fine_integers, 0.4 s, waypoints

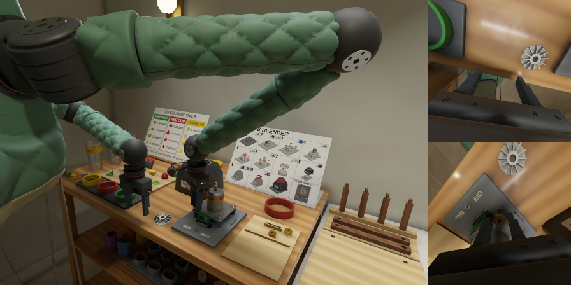R 417 -400 68, 0 0 -100, 73 69 0, 34. L 356 -204 48, 0 -1 -100, -29 -96 1, 74. Base. Camera -314 -654 524, 93 25 -28, 27 -96 3
41676,-39955,6770,-12453,-28823,-65,3389,35576,-20395,4777,31024,-4541,-1,7411,0,0,0

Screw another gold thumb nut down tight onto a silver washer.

41680,-39985,6822,-54,-31391,-2,3890,35617,-20313,4785,31020,-4537,-10,7411,-2,5,-5
